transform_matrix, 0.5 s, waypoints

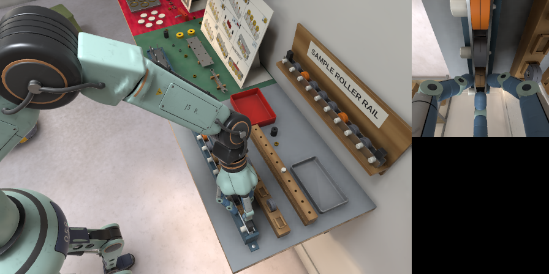R 519 -175 78, -1 -38 -93, 86 -48 19, 22, tips 0 -19 147, 16 9 147, -16 10 146. Base. Camera 363 -402 778, 19 55 -81, 92 -39 -5
matrix: 0.518 0.855 -0.008 0.519 0.791 -0.482 -0.377 -0.175 -0.326 0.189 -0.926 0.078; gripper: 0.022; thumb: 0.000 -0.019 0.147; index: 0.016 0.009 0.147; middle: -0.016 0.010 0.146
base: 0.000 0.000 0.000

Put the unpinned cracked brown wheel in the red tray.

gripper: 0.014; thumb: 0.000 -0.016 0.147; index: 0.013 0.007 0.146; middle: -0.011 0.006 0.147
